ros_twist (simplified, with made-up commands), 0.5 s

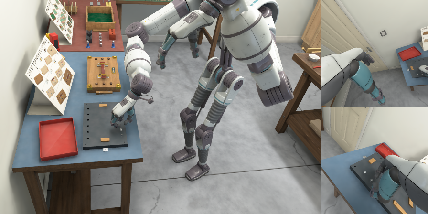R 704 115 845, 0 0 -100, 100 0 0, 6, tips 24 40 133, 27 77 136, 9 55 93. L 646 427 1414, 0 0 -100, -100 0 0, 119, tips 21 14 152, 30 -130 154, 6 -130 154. Base. Camera 1180 1109 1906, -45 -63 -64, -86 51 10

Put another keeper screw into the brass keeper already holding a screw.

right_twist: {linear: {x: 0.020, y: 0.013, z: -0.026}, angular: {x: 0.00, y: 0.00, z: 0.02}}
right_gripper: {position: 0.006}
right_thumb: {thumb_x: 0.000, thumb_y: 0.000, thumb_z: 0.000}
right_index: {index_x: 0.000, index_y: 0.000, index_z: 0.000}
right_middle: {middle_x: 0.000, middle_y: 0.000, middle_z: 0.000}
left_twist: {linear: {x: 0.000, y: 0.000, z: 0.000}, angular: {x: 0.00, y: 0.00, z: 0.00}}
left_gripper: {position: 0.119}
left_thumb: {thumb_x: 0.000, thumb_y: 0.000, thumb_z: 0.000}
left_index: {index_x: 0.000, index_y: 0.000, index_z: 0.000}
left_middle: {middle_x: 0.000, middle_y: 0.000, middle_z: 0.000}
cmd_vel: {linear: {x: 0.000, y: 0.000}, angular: {z: 0.000}}
